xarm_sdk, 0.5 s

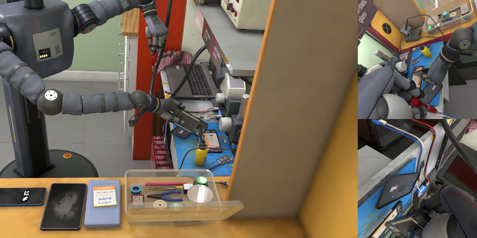R 656 228 853, 83 40 -39, -52 81 -26, 2, tips 15 36 124, 22 53 125, 4 53 125, -12 50 120, -27 49 109. L 441 270 1078, 0 0 -100, -97 26 0, 0, tips 15 -41 124, 25 -55 127, 6 -49 124, -10 -43 57, -22 -41 52. Camera 1371 -853 1711, -47 69 -55, 78 61 10
right.set_servo_cartesian([656.0, 227.7, 853.3, -146.3, 61.7, -116.9])
right.set_gripper_position(14)
right.move_thumb(15.3, 36.4, 124.4)
right.move_index(21.6, 53.3, 125.4)
right.move_middle(3.9, 52.6, 125.4)
right.move_ring(-12.3, 49.5, 119.8)
right.move_little(-27.4, 48.9, 108.8)
left.set_servo_cartesian([440.8, 269.6, 1077.9, -179.9, -0.1, -105.2])
left.set_gripper_position(0)
left.move_thumb(15.5, -40.5, 124.3)
left.move_index(25.2, -55.3, 126.8)
left.move_middle(6.1, -49.0, 123.9)
left.move_ring(-10.2, -42.8, 57.0)
left.move_little(-21.7, -41.3, 52.0)

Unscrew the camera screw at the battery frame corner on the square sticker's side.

right.set_servo_cartesian([657.8, 225.1, 852.4, -164.5, 64.3, -136.8])
right.set_gripper_position(0)
right.move_thumb(17.2, 64.5, 111.9)
right.move_index(19.0, 33.3, 115.3)
right.move_middle(4.0, 48.5, 123.4)
right.move_ring(-11.0, 45.5, 118.3)
right.move_little(-27.3, 48.8, 108.8)
left.set_servo_cartesian([440.5, 269.5, 1078.1, -179.9, -0.1, -105.2])
left.move_thumb(16.2, -47.7, 122.1)
left.move_index(22.3, -46.3, 123.8)
left.move_middle(6.4, -48.6, 123.9)
left.move_ring(-10.7, -43.2, 56.0)
left.move_little(-21.3, -41.3, 52.1)
